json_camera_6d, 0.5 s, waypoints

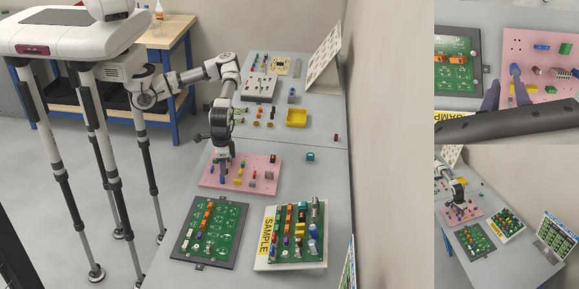R 21 91 1375, 5 81 58, -6 -57 82, 26. Base. Camera 952, -4 -81 -58
{"arm": {"position": [0.021, 0.091, 1.375], "rotation": [-0.997, 0.077, -0.020, -0.060, -0.575, 0.816], "gripper": 0.026}, "base": [0.000, 0.000, 0.000]}

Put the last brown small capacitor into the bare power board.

{"arm": {"position": [0.035, 0.079, 1.455], "rotation": [-0.970, -0.106, 0.218, 0.238, -0.577, 0.781], "gripper": 0.026}, "base": [0.000, 0.000, 0.000]}
